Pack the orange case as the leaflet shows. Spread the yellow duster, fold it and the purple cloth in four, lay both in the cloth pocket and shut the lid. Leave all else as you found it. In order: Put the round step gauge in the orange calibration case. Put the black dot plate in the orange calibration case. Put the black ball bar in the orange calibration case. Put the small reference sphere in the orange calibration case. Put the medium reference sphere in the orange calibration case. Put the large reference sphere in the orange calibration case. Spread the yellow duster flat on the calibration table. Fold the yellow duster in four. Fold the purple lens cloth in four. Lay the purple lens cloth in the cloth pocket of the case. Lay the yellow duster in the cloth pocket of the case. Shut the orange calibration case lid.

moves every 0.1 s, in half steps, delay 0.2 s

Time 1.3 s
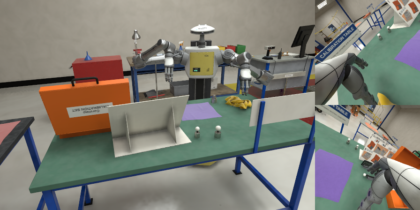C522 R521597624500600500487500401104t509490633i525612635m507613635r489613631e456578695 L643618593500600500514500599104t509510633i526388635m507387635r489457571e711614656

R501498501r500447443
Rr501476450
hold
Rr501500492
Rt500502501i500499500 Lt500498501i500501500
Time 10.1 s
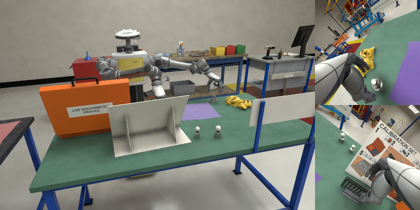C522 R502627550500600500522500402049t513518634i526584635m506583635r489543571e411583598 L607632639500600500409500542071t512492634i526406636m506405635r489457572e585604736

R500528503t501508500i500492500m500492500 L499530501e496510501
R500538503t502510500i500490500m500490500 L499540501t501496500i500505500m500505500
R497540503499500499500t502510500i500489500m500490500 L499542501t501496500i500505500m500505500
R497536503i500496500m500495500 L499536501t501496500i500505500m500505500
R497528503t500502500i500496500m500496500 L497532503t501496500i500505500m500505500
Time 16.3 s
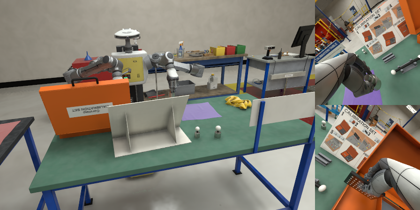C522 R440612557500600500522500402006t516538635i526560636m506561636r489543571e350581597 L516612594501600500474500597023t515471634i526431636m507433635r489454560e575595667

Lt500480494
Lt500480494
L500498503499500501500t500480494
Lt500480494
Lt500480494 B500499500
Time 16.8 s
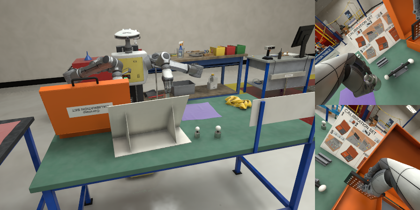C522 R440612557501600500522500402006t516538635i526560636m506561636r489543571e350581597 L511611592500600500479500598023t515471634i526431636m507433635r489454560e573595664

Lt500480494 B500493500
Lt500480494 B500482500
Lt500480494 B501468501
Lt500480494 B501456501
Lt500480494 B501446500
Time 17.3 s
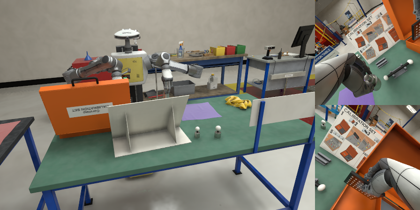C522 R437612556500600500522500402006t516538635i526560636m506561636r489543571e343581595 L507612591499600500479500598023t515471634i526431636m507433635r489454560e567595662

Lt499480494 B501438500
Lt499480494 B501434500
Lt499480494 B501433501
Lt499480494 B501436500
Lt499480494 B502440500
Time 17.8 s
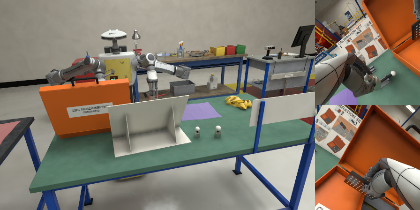C522 R407612549501600500522500402006t516538635i526560636m506561636r489543571e313581588 L478612584500600500478500598023t515471634i526431636m507433635r489454560e537595656

Lt499480494 B501447500
Lt499480494i498515495 B501457501
Lt499480494 B501470500
L506496506t499480494 B501484500
Lt499480494
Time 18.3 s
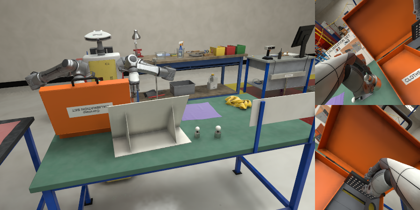C522 R380612542501600500522500403006t516538635i526560636m506561636r489543571e290581582 L451611578500600500478500598023t515471634i526431636m507433635r489454560e513595650

Lt499480494
Lt499480494
Lt499480494
Lt499480494
Lt499480494
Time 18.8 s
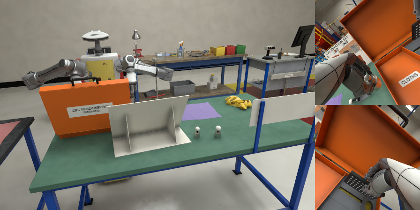C522 R379612542500600500522500403006t516538635i526560636m506561636r489543571e288581582 L450612577500600500478500598023t515471634i527431636m507433635r489454560e512595650

Lt499480494
Lt499480494
Lt499480494
Lt499480494
R499500501 Lt499480494
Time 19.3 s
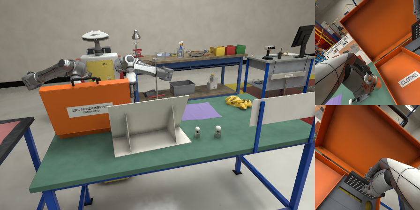C522 R379612542501600500522500403006t516538635i526560636m506561636r489543571e288581582 L450611577500600500478500598023t515471634i527431636m507433635r489454560e512595650

R501516501499500504500 Lt499480494
R503534503499500507500 Lt499480494
R506550503497500511500 Lt499480494
R507558501499500513500 Lt499480494m499506498
R507552501499500513500 Lt499480494
R503536503499500510500 Lt499480494
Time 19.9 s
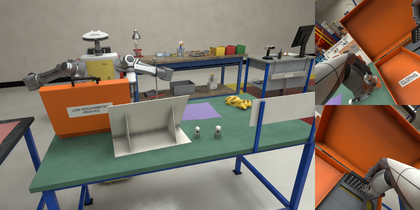C522 R379620542495600499522500403006t516538635i526560636m506561636r489543571e291584581 L450612577500600500478500598023t515471634i527431636m507433635r489454560e512595650

R500516503 Lt499480494
Lt499480494
Lt499480494
R497498503 Lt499480494
Lt499480494
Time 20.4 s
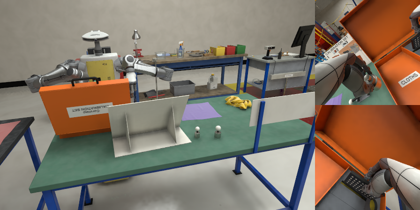C522 R380627542489599498522501403006t516538635i526560636m506561636r489543571e293585581 L450611577500600500478500598023t515471634i527431636m506433635r489454560e512595650

R499498501 Lt499480494
R499504504 Lt499480494
R497518508 Lt499480494m500505498
R497522508 Lt499480494
R496516504500502500500 Lt499480494
R499506501 Lt499480494
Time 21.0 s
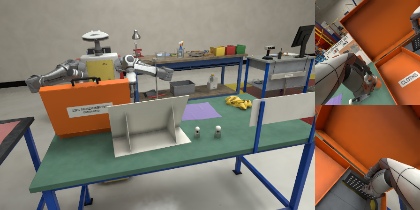C522 R380630542489599498522501403006t516538635i526560636m506561636r489543571e293587581 L450612577500600500478500598023t515471634i527431636m506433635r489454560e512595650

R500502500 Lt499480494
R501498499 Lt499480494
R500498497 Lt499480494
R499498499 Lt499480494
R497502503 Lt499480494
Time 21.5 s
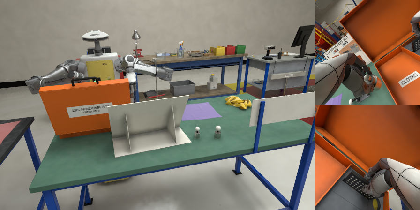C522 R380632542489599498522501402006t516538635i525560636m506561636r489543571e293587581 L450611577500600500478500598023t515471634i527431636m506433635r489454560e512595650

Lt499480494
Lt499480494i497516494
Lt499480494
Lt499480494
Lt499480494m501505498
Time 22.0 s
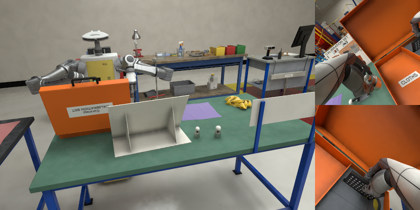C522 R380632542489599498522501402006t516538635i525560636m506561636r489543571e293588581 L450612577500600500478500598023t515472634i526431636m506433635r489454560e512595650

R500498503 Lt499480494
R504500504 Lt499480494
R504502504499500499500 Lt499480494i497515495
R503500503500500497500 Lt499480494
R497500503 Lt499480494
R496498501500500497500 Lt499480494
R496500501500500497500 Lt499480495m500504499
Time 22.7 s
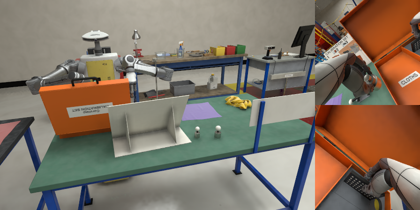C522 R381633542490599498522500402006t516538635i525560636m506561636r489543571e293588581 L450612577500600500478500598023t515472634i527431636m507433635r489454560e512595650

R497498503501500496500e497514503 Lt499480495
R497500503 Lt499480494
R496500501500500497500 Lt499480494
R496500501500500497500 Lt499480494
Lt499480494
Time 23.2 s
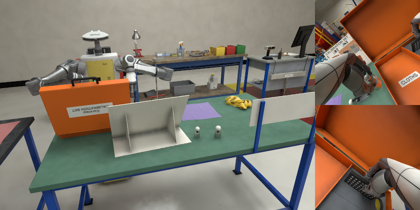C522 R380634542492600499522501402006t516538635i525560636m506561636r489543571e292590582 L450611577500600500478500598023t515472634i527431636m507433635r489454560e512595650

R497498503500500497500 Lt499480494
R497498503500500497500 Lt499480494
R496498501500500497500 Lt499480494
R497498500500500497500 Lt499480494
R497500500501500496500 Lt499480494m499505498
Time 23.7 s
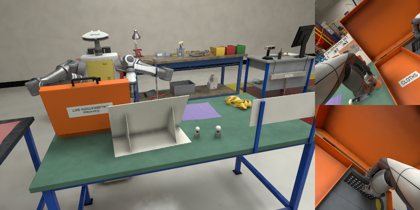C522 R380634542495600499522500402006t516538635i525560636m506561636r489543571e290591582 L450612577500600500478500598023t515472634i527431636m507433635r489454560e512595650

R497500503 Lt499480494
R497498503500500497500 Lt499480494
R497498503500500497500 Lt499480494m500505498
R496500501500500497500 Lt499480494
R496500501500500497500 Lt499480494
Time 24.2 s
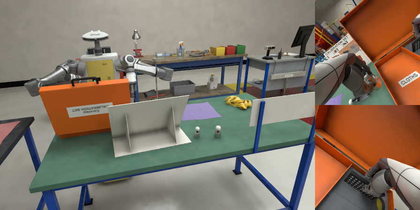C522 R380635542497600500522500402006t516538635i525560636m506561636r489543571e289592583 L450612577500600500478500598023t515472634i526431636m506433635r489454560e512595650

R496504501500500497500 Lt499480494
R496512501500500497500 Lt499480494
R499514501500500497500 Lt499480494
R499506501 Lt499480494
Lt499480494
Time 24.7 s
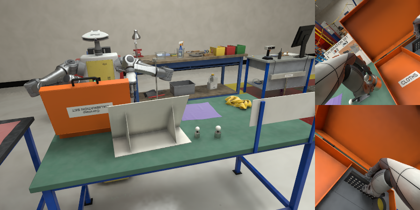C522 R379636542499600500522500402006t516538635i525560636m506561636r489543571e288593583 L450611577500600500478500598023t515472634i526431636m506433635r489454560e512595650

Lt499480494
Lt499480494
Lt499480494
Rt500502500i499500500m500500499 Lt499480494
Rt500501500i499500500m500499500 Lt499480494
Rt500499500i501500500m500500501 Lt499480494
R499496501i501500500m500501500 Lt499480494
Ri500501500 Lt499480494
Rt500499499m500501499 Lt499480494
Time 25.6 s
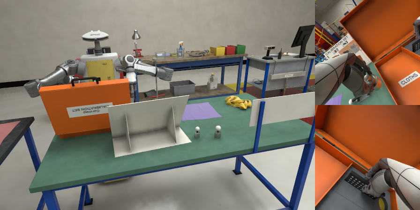C522 R379637542500600500522500402008t516537635i525561636m506561636r489543571e287594584 L450611577500600500478500598023t515472634i526431636m506433635r489454560e512595650

R500494503t500497500i500504500m500503500 L494496500t499480494
R500476503t499494500i500507500m500506500 L476498493500504500500t499480494
R499454501t499493500i500509500m500509500 L452500483500506500500t499480494
R496432501t499492499i500510499m500510499 L424502472500510500500t499480494
R486428503t499493499i500508499m500509499 L405502465497512500500t499480494
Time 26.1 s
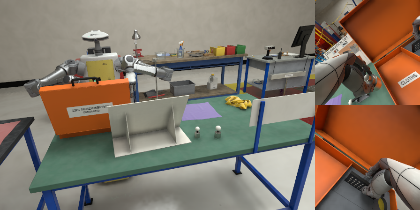C522 R379634542500600500522500402018t515533635i525567636m506566636r489543571e287591583 L447612576500600500480500598023t515472634i526431636m506433635r489454560e509596646

R453442507 L395502461497514500500t499480494
R415466512e428488527 L394502459497516500500t499480494
R394482516e410496540 L392502458499516501500t499480494i497516494
R388490516e404494548 L391502459499514501500t499480494
R391490516e407490554 L394504459497514500500t499480494
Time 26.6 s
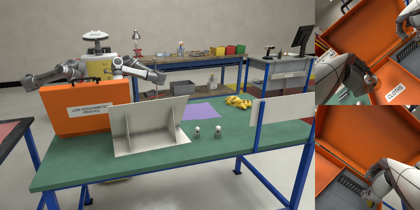C522 R368621543500600500522500402036t514525634i525576635m506577635r489543571e275585587 L423613566500600499491501600023t515472634i526431636m506433635r489454560e492598627

R393492514 L395504461497514500500t499480494
R393492514 L397504459497514503500t499480494m500504499
R393490514 L397502459497514503500t499480494
R394490516 L397502459497516503500t499480494e419490462
R393490514 L397502459496516501500t499480494e416486465
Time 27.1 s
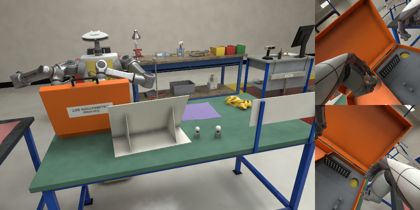C522 R340620546500600500522500402036t514525634i525576635m506577635r489543571e251580604 L396615554500600499504501600023t515472634i526432636m506433635r489454560e471597613

R393492514 L397504459496514501500t499480494e412488469
R393492517 L397504459497514503500t499480494e411488473
R394490516 L398504458497514503500t499480494
R394490516 L402510459497514503500t499480494
R398490514 L416530468496512501500t499480494
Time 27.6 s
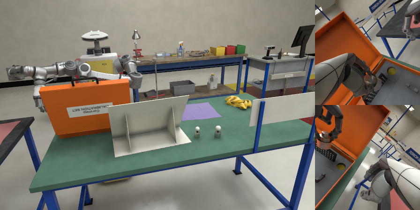C522 R312618549500600500522500402036t514525634i525576635m506577635r489543571e233570626 L368616543499600498517502599023t515472634i526432635m506433635r489454560e448593605

R405492513 L436550476497510503500t499480494i497515495
R426492512 L466556486497506503500t499480494
R451492507 L491548494t498480494
R477494506 L503526500t498480494
L503508503t498480494
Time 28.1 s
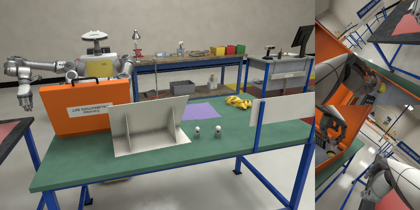C522 R290616552500600500522500402036t514525634i525576635m506577635r489543571e228559642 L352625536499600498525502597023t515472634i526432636m506433635r489454560e436595604

R500498503 Lt498480494
Lt498480494
Lt498480494
Lt498480494
R504498504 L506496503t498480494
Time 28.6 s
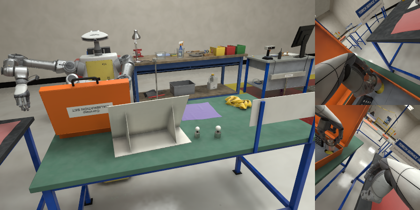C522 R286616552500600500522500402036t514525634i525576635m506577635r489543571e228556645 L352629536498600497525503597023t515472634i526431636m506433635r489454560e436598605

R506498506 L506496503t498480494
Lt498480494
Lt498480494
Lt498480494
R503498503 Lt498480494
L503502503t498480494
L503518503499500496500t498480494
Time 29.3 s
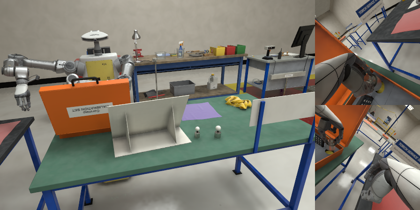C522 R287616552500600500522500402036t514525634i525576635m506577635r489543571e228556645 L352629536498600497525503597023t515472634i526431636m506433635r489454560e436598605

L503530503499500493500t498480494
L500530503t498480494
L501524501497500497500t498480494
L503520503t498480494
L503520503t498480494e499506501
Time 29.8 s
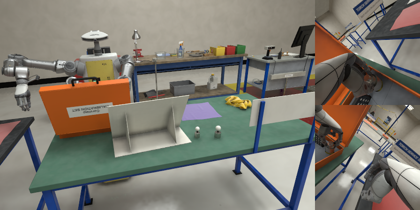C522 R287616552500600500522500402036t514525634i525576635m506577635r489543571e228557645 L352635536502600496525503597023t515472634i526431636m506433635r489454560e436600605

L501520501t498480494
L501518501t498480494
L501510504t498480494
Lt498480494
Lt498480494
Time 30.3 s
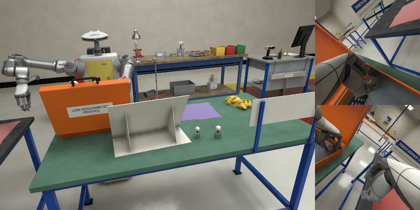C522 R287616552500600500522500402036t514525634i525576635m506577635r489543571e228557645 L352641536502600495525504597023t515472634i526431636m506433635r489454560e436603606

Lt498480494m501504498
Lt498488497i498510497m500503499
L501496501t500498500i500502500m500501500
Lt500501500i500499500m499500500
Lm500499500
Li500499500m500499500
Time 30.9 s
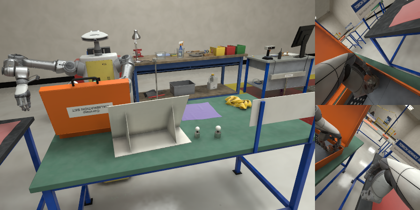C522 R287616552500600500522500402036t514525634i525576635m506577635r489543571e228557645 L352641536502600495525504597025t515473634i526431636m507433635r489454560e436603606

Lt500500499i500499500m500498500
L503488503t499503500i500496500m500495500
L503468503t499507500i499491500m500490500r500502504
L501446501t498509500i499489500m500488500r500503507
L500426503t498510500i500489500m500488500r500502509
L513422507500498500500t499505500i500493499
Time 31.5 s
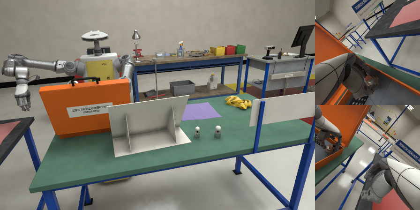C522 R287616552500600500522500402036t514525634i525576635m506577635r489543571e228557645 L353637536502600495525504597038t514478634i526423636m507424635r489455562e436601606

L544432515500496500500t500501500r500500504
L576454522503492500500r500500502e562482503
L599476528503490500500e585496511
L609492532503490500500r500500501
L610498534503490500500
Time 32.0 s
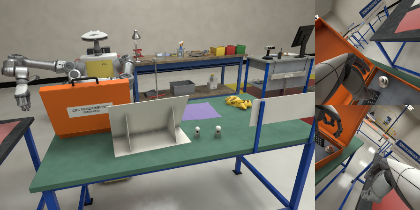C522 R287616552500600500522500402036t514525634i525576635m506577635r489543571e228556645 L362622539502600496521504598053t513484634i526414635m507415635r489457571e447595606

L610498534503488500500
L610498534503488500500
L610498534503488500500
L610500534503488500500e588504542
L612500532503488500500
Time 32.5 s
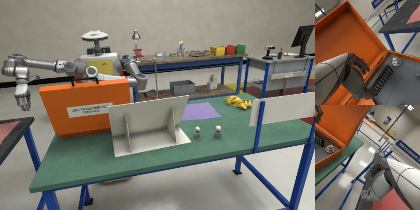C522 R287616552500600500522500402036t514525634i525576635m506577635r489543571e228556645 L390621547501600496512503599053t513484634i526414635m507415635r489457571e471599614

L612500532503490500500
L610498534503490500500
L612498535503488500500
L610498534501488499500
L612498532501488499500
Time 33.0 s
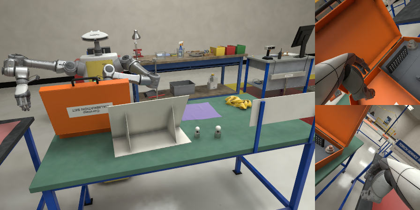C522 R287616552500600500522500402036t514525634i525576635m506577635r489543571e228557645 L418621555501600498502502600053t513484634i526414635m507415635r489457571e492600628

L610500534503488500500e568492571
L610500534501490501500e567484575
L610498534501490501500
L610498534503488500500
L609496532503488500500
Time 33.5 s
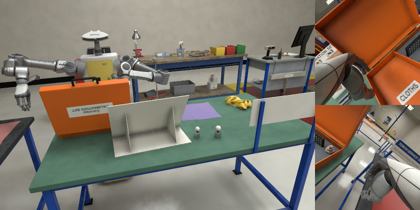C522 R287616552500600500522500402036t514525634i525576635m506577635r489543571e228557645 L445621563501600498493502600053t513484634i526414635m507415635r489457571e510598647

L609498532501488499500
L609502532500490500500
L608510534500490500500
L595528529501490501500
L567558521500492500500
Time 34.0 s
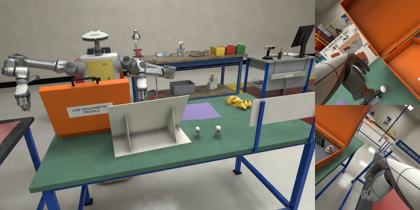C522 R287616552500600500522500402036t514525634i525576635m506577635r489543571e228557645 L473621571500600499483501599053t513484634i526414635m507415635r489457571e521594669

L540576511
L516570507501498499500
L504548504
L499524501
hold
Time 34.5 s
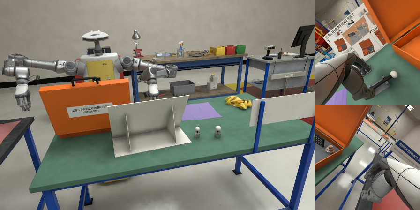C522 R288616552500600500522500402036t514525634i525576635m506577635r489543571e228557645 L485635575500600500478500598053t513484634i526414635m507415635r489457571e523599678

hold
hold
L500498503
hold
hold
L499498501
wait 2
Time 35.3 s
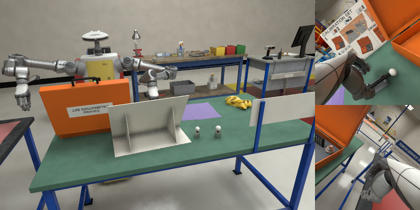C522 R287616552500600500522500402036t514525634i525576635m506577635r489543571e228557645 L485637575500600500478500598053t513484634i526414635m507415635r489457571e523600678

hold
L500514503t500497500i500502500m500503500
L500528503499500501500t501495500i500505500m500505500
L501538501m500505500
L501538501t501496500i500504500m500505500
L500534503t501496500i500504500m500505500e496516501
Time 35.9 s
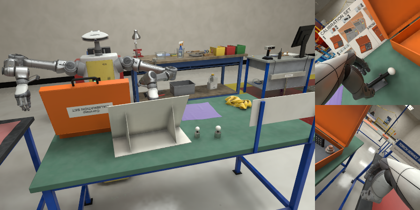C522 R287616552500600500522500402036t514525634i525576635m506577635r489543571e228557645 L485642575500600500478500598045t514480634i526418635m506419635r489457571e522602678

L500528503i500504500m500505500e496512499
L501514501t501496500i500504500m500505500e497510500
L500506503t501496500i500504500m500505500e499504499
Li500504500m500505500
Lt501496500i500504500m500505500
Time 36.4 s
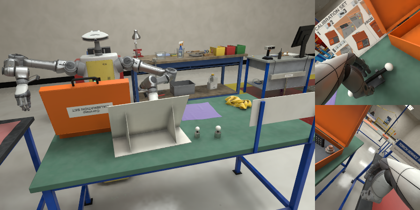C522 R287616552500600500522500402036t514525634i525576635m506577635r489543571e228557645 L485648575500600500478500598034t514475634i526423635m506426635r489457571e522605679

Lt501496500i500504500m500505500
Li500504500m500505500
Lt501496500i500504500m500505500
Lt501496500i500504500m500505500
Li500504500m500505500
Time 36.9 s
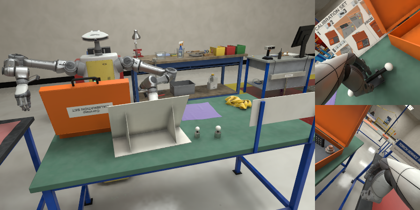C522 R287616552500600500522500402036t514525634i525576635m506577635r489543571e228557645 L485648575500600500478500598021t515470634i526430635m506435636r489457571e522605679

Lt501496500i500504500m500505499
Lt501496500i500504500m500501499
Li500504500
Lt501496500i500504500
Li500504500
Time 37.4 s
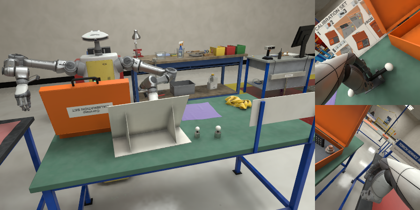C522 R287616552500600500522500402036t514525634i525576635m506577635r489543571e228557645 L485648575500600500478500598011t516464634i526437635m507437635r489457571e522605679

Lt500499500i500501500
Lt500493497i499504498m500504498r500500499
Lt501486495i498507497m500508497r500500497
Lt502481493i498509496m500510496
L499494501t501482494r500500497
L499474501t501482494i498509497m499509496r500500497
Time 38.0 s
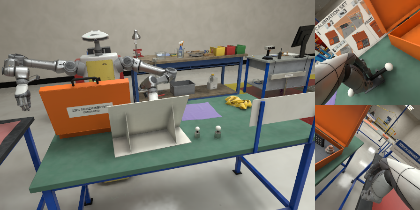C522 R287616552500600500522500402036t514525634i525576635m506577635r489543571e228557645 L485648575500600500478500598007t517462634i525438635m507438635r489457569e522605679

L501452501t501482494r500500497
L501432501t501483494r500499497
L497420503t501483494r500499497
L489404500t501483494r500499497
L473402499t501483494r500499497
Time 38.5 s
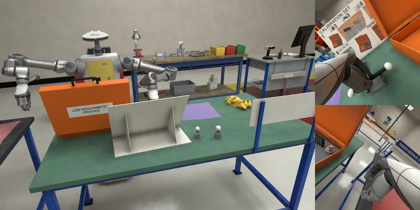C522 R288616552500600500522500402036t514525634i525576635m506577635r489543571e228557645 L485638575500600500478500598006t517461634i525438635m507439635r489456565e523599678

L438428497t501483494
L404464495t501483494r500499498
L384490492t501483494r500499499
L383496490t501483494r500499499
L381498492t501483494
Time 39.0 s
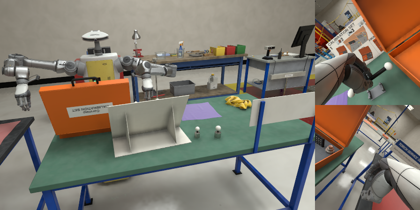C522 R287616552500600500522500402036t514525634i525576635m506577635r489543571e228557645 L470622574500600500478500598006t517461634i525438635m507439635r489454561e519596663

L380496493t501483494e442514405
L383496493t501483494
L383496493t500483494
L383498493t500483494e423506413
L381498492t500483494e426474415
